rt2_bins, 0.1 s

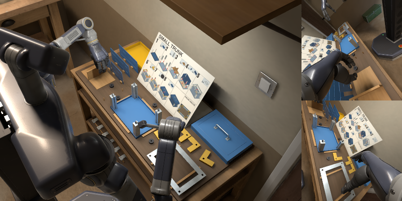R 422 -147 217, 0 0 -100, 77 64 0, 96, tips 15 -12 123, 21 106 124, 4 106 125, -13 107 122, -28 104 102. L 427 452 133, -1 -1 -100, -2 100 -1, 23, tips 15 -28 124, 24 -67 125, 6 -67 125, -10 -41 66, -22 -39 59. Base. Camera -33 -646 1222, 38 53 -76, 81 -59 0

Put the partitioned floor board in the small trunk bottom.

0 128 128 128 128 128 128 0 128 128 128 128 128 128 128 128 128 128 128 128 128 128 128 131 141 124 128 128 128 206 128 122 126 127 131 127 128 131 127 128 128 128 128 128 128 128 128 128
